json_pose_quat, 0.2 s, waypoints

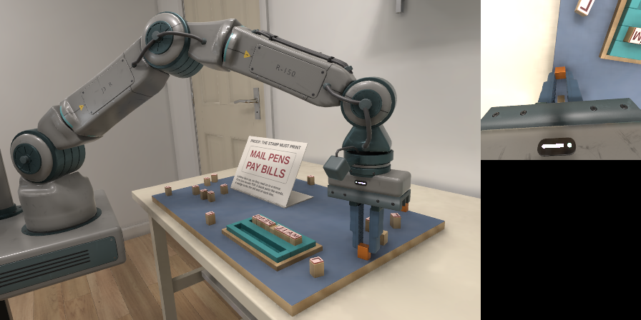R 496 -492 44, 0 1 -100, -30 95 1, 16. Base. Camera 109 -812 299, 46 86 -22, 87 -48 -7
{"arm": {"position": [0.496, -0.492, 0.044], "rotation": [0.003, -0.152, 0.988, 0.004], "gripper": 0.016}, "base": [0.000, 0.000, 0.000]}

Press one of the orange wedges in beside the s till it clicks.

{"arm": {"position": [0.496, -0.493, 0.044], "rotation": [0.003, -0.152, 0.988, 0.003], "gripper": 0.000}}
